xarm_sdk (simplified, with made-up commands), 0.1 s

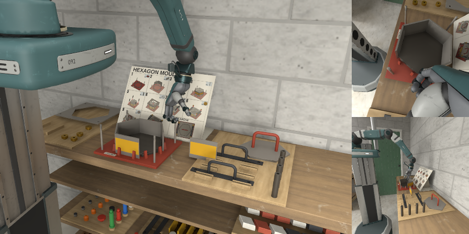R 223 477 166, 43 -54 -72, -68 34 -65, 68, tips 22 -13 123, 23 69 99, 5 71 104. Base. Camera 476 -495 553, -25 90 -35, 96 27 3
arm.set_servo_cartesian([223.0, 476.6, 165.7, -137.9, -12.8, -127.8])
arm.set_gripper_position(602)
arm.move_thumb(21.9, -13.0, 123.0)
arm.move_index(23.0, 68.8, 98.6)
arm.move_middle(4.9, 71.2, 104.5)
base.move(0.0, 0.0, 0.0)

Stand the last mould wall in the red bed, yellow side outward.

arm.set_servo_cartesian([246.1, 479.8, 165.9, -137.5, -8.4, -141.9])
arm.set_gripper_position(600)
arm.move_thumb(14.9, -12.1, 123.0)
arm.move_index(23.0, 68.9, 98.7)
arm.move_middle(4.9, 71.4, 104.5)
